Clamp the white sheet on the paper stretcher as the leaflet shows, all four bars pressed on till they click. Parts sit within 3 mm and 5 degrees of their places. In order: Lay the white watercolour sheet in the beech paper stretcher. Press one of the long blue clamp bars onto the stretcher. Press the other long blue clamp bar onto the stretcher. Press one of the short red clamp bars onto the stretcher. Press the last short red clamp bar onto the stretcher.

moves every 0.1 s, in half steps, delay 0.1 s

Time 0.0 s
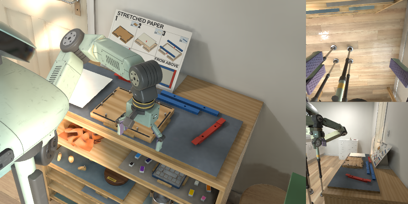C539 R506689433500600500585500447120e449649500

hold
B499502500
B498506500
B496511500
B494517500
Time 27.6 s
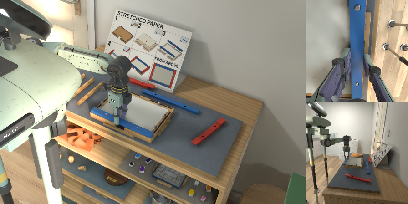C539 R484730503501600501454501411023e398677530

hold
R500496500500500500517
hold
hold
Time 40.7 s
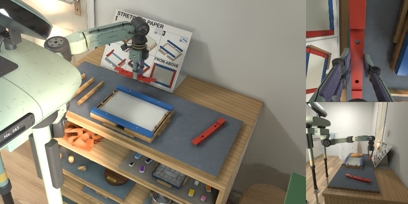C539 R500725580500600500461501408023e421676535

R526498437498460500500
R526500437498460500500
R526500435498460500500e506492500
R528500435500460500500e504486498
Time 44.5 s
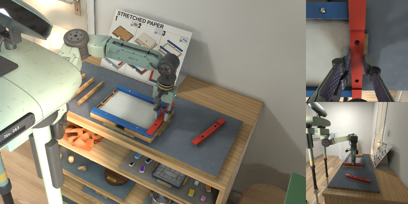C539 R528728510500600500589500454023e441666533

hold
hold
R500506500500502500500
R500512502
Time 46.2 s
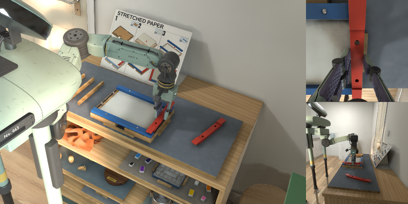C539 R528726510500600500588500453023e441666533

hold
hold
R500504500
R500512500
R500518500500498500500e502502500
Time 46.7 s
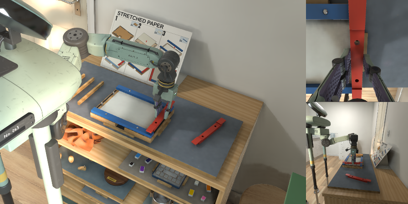C539 R528726510500600500588500453023e441666533

R500520500e502502500
R500520500e502504500
R500520500
R500520500
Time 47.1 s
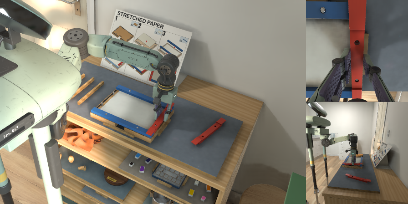C539 R528728510501600501589500454023e441666533

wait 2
R500510502
R500500502
R500488500
R500480500
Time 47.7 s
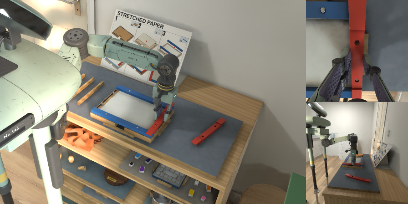C539 R528728510500600501589500454023e441666533

R500482500
hold
hold
hold
R502502500498500502500
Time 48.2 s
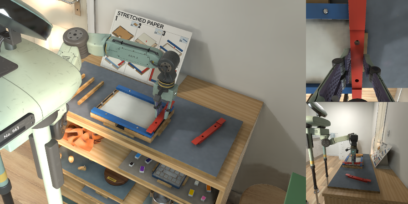C539 R528726510500600500589500454023e441665533

R502504502
R500506502498502502500
R500504500
R500504500
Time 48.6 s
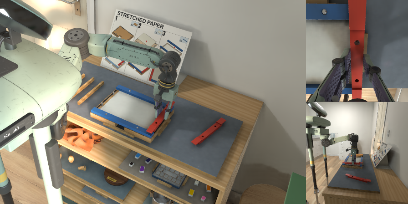C539 R528726510499600499588500453023e441666533

R500504500500500500500
R500504500
R500504500
hold
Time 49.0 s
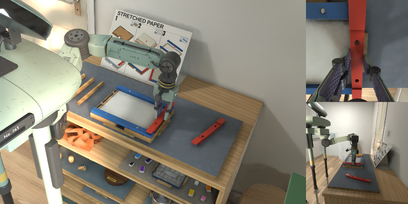C539 R528727510499600498588500453023e442666533

R498500498
hold
R500502500498500500500
R500504500496500502500
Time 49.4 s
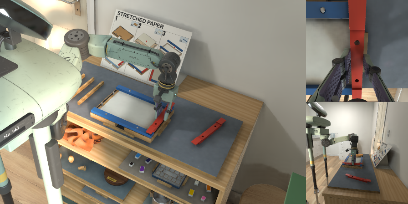C539 R528727510499600498588500453023e441666533

R500506500
R500508500498500502500
R500508502
R500504502498500500500
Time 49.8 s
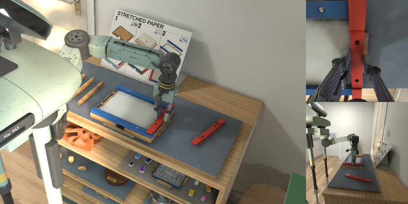C539 R528728510498600496588500453023e442668534

hold
R500500500
hold
hold
R500504500
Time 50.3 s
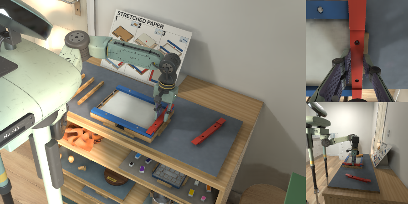C539 R528729510498600496588500453023e442668534

R502506500
R502508500
R500508500
hold
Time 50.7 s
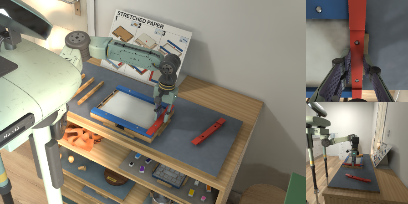C539 R528730510498600495588500453023e442669534

hold
R500512500
R500518500e502502500
R500524500e504504500
R502528500
R502528500
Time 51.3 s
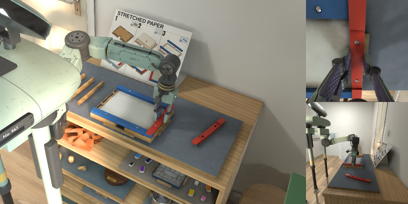C539 R528730510498600495588500453023e442669534

hold
R500518500
R500508500
R500502500
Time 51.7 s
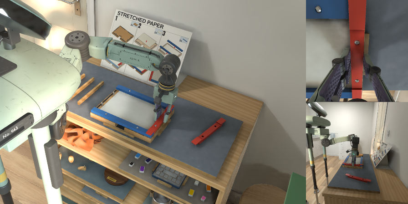C539 R528730510498600495588500453023e442669534

R502496500
R502494500
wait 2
R502494500500500500517
hold
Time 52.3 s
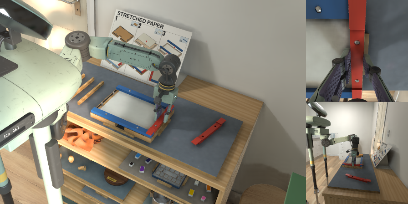C539 R528730510498600495588500453023e442669534

hold
R498500500
hold
hold
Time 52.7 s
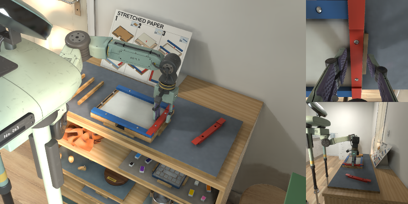C539 R528730510498600495588500453040e442668534

R500494500
R500478500
R518466496500502500500
R548464493502506500500e548480487
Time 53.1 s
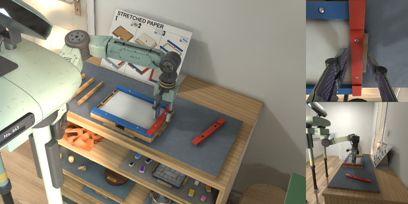C539 R529727510498600495588500453040e442668534

R580474488502512500500e577484480
R596488486502516498500e593496474
R604498485502516498500e599506469
R608502485504516496500e601508463
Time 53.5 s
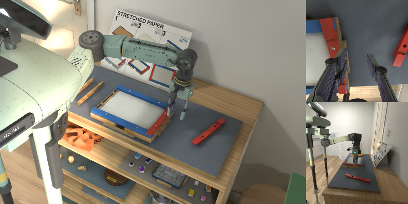C539 R545722508498600496584500445040e456665530

R610502483504516496500e601508455
R608502485504516496500e595510448
R606508485504516496500e596516442
R594524486504514496500e581524446
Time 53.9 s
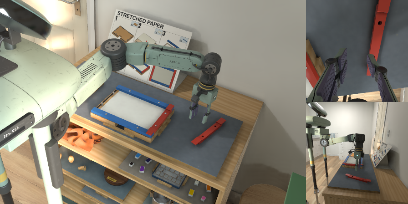C539 R568722505498600498577500436040e477667521

R568536490502510496500e559524460
R534540497
R510530500
R500516502502500498500
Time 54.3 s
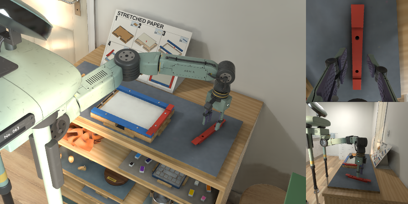C539 R580729503499600499573500432040e490672512

hold
hold
R500500500
R500508500
R500520500
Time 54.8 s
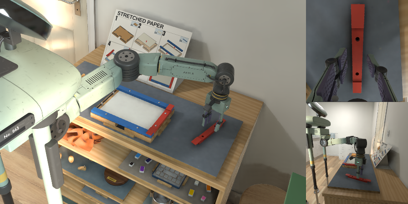C539 R580730503500600500573500432040e490672513

R500530500
R500532500
R500524500
R502510500
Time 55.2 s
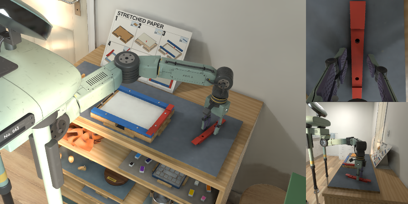C539 R580734503500600500573500432040e490675513

R500502500
hold
R500500500500500500460
hold
